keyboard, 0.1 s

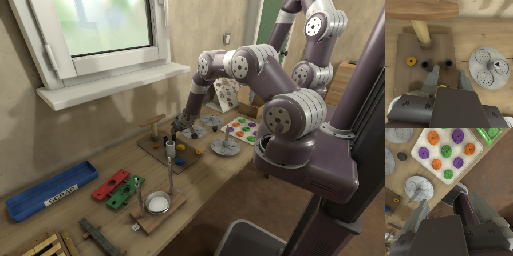R 362 397 922, 0 100 -1, 99 0 16, 94. L -79 564 866, -36 76 54, 84 0 55, 43. Base. Camera 666, 1 53 85, 100 -1 0

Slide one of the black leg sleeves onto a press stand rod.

L> f1 w1
